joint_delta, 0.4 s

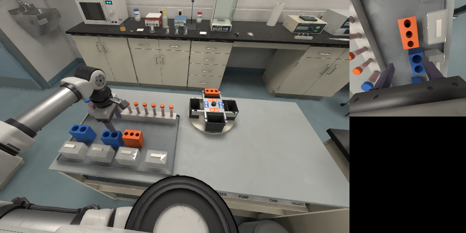R joints -100 101 86 114 79 89 73, 570 298 149, 0 0 -100, -100 -4 0, 68. Torso joints 674. Base. Head 6 50. Camera 246 8 611, 64 7 -77, 11 -99 0

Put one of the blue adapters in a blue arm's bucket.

R451476531492535485559500 B500500500
